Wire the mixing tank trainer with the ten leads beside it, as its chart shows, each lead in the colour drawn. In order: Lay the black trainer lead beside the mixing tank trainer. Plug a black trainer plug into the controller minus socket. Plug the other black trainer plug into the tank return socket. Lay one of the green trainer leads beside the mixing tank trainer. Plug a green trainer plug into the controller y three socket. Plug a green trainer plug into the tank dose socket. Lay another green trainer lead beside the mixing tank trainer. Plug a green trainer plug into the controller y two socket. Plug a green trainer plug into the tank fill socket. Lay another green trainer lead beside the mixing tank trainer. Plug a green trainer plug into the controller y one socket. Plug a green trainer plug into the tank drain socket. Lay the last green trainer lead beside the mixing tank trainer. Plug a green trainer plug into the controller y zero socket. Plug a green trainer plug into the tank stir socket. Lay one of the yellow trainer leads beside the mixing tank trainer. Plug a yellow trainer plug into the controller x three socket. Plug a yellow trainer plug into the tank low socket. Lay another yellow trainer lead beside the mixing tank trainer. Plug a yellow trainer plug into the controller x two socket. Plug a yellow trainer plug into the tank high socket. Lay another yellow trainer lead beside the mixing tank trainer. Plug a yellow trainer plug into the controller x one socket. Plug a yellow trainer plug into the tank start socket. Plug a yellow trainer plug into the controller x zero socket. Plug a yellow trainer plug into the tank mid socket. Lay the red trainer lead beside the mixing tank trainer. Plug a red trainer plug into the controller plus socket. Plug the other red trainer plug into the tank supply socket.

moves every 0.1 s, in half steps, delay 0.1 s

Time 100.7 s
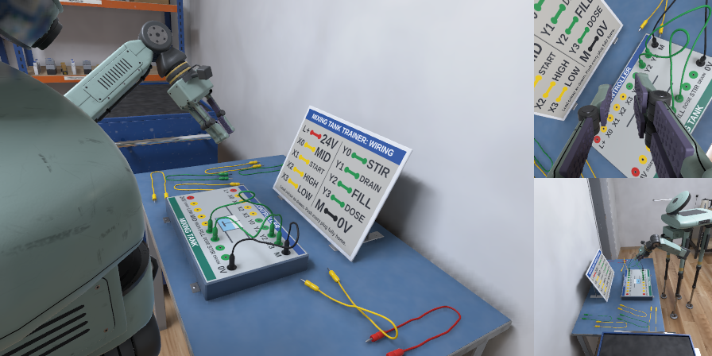C525 R478562451564576490451531419025e400565390

B523532499
B525536500
B526539500
B528541500
B529542499
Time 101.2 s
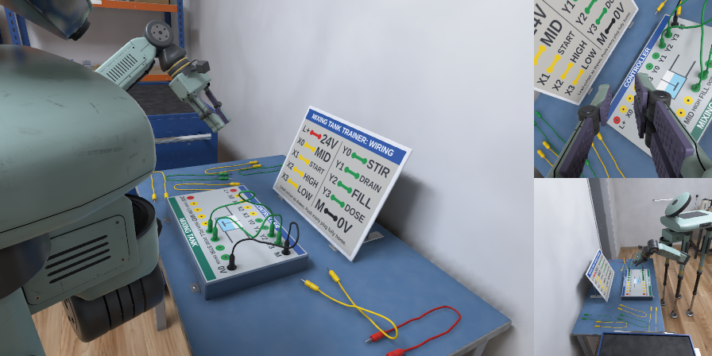C525 R473563472564576490450530419025e396565411

B531544499
B530544500
B531545500
B531544500
B531544499
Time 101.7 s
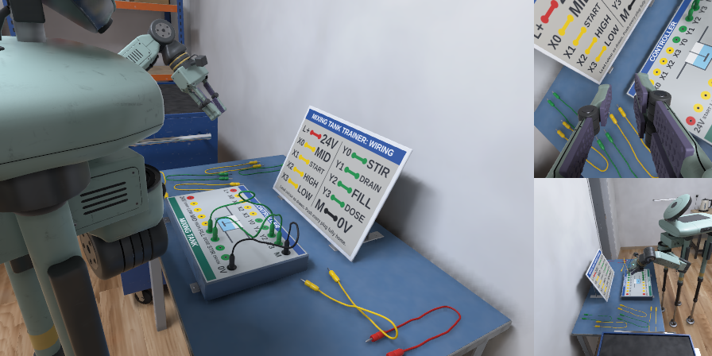C525 R468563500564576489450530419025e391565438

B530544499
B529543500
B528541500
B527539500
B524535499
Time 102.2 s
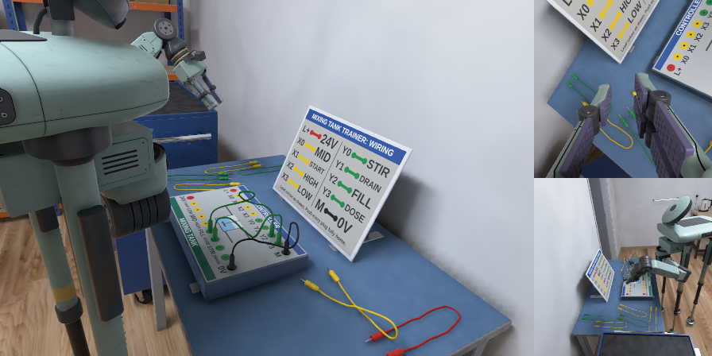C525 R463562527564576489450531419025e385565465

B522532500
B520530500
B518526500
B515522499
B512517500
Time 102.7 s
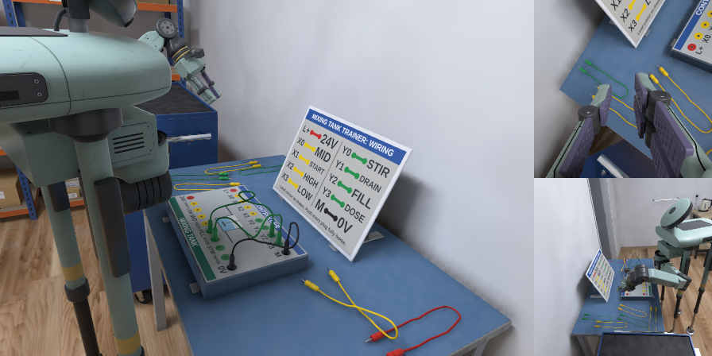C525 R459563544564576489450530419025e381565485

B509513500
B506509500
hold
hold
hold
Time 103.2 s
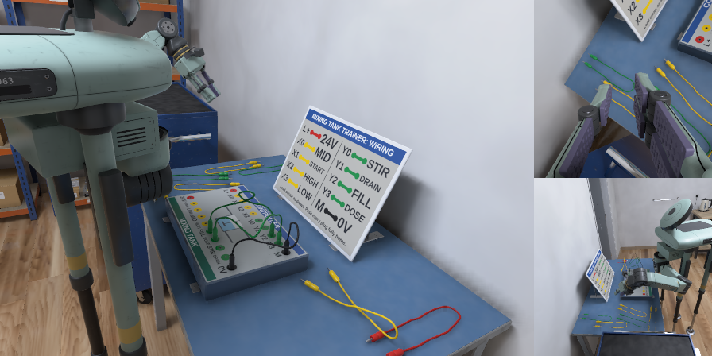C525 R458563552564576489450530419025e380565493

hold
hold
R505512502
R512528503502502504500
R524556505507508512500
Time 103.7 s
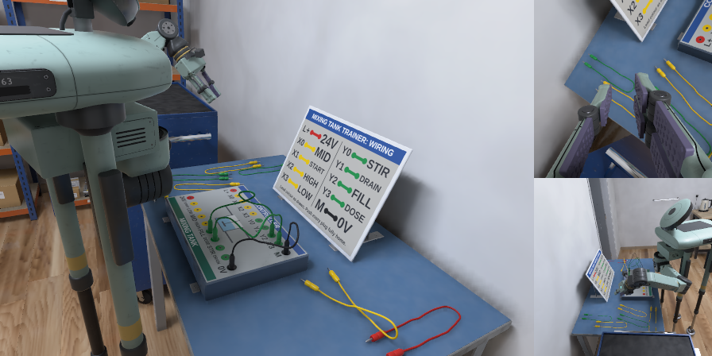C525 R459564552564576489450530419025e380566493

R535578504515514524500
R544596505522520534500
R548606505524526540492
R552612503521528543500
R552612503519530544500
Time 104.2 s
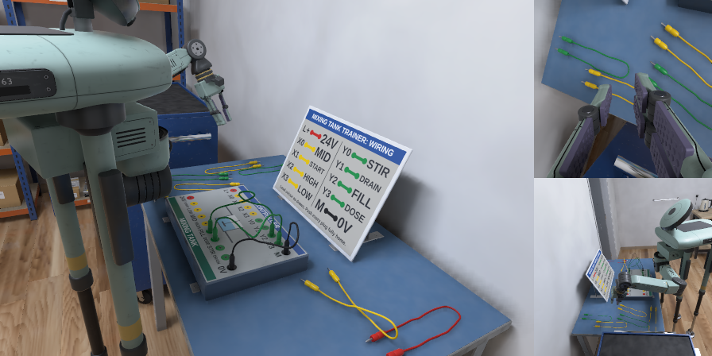C525 R469588553539592493429525434023e386568497

R549610502517530545500
R545608502515530544500
R538600501510522533500
R531592502506516524500
R518566501
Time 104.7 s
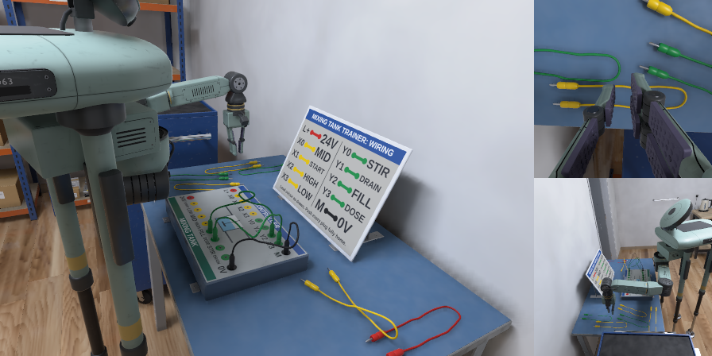C525 R480614554505600499411504455017e402568506

R509542500
R500518500502500499500
hold
hold
hold
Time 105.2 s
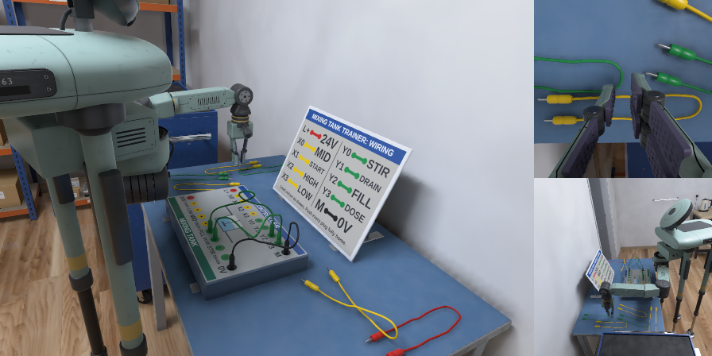C525 R482624554500600500409500458017e405572508

hold
R502500499
hold
R502498499
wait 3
R499512498
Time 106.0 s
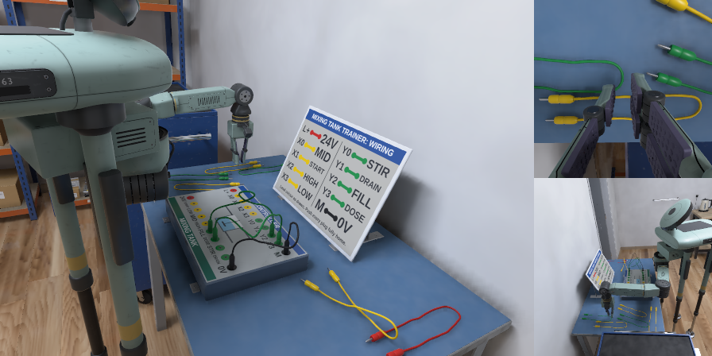C525 R483624554500600500409500458017e405572508

R501526497
R501542497
R501550497
R499544498
R500530500
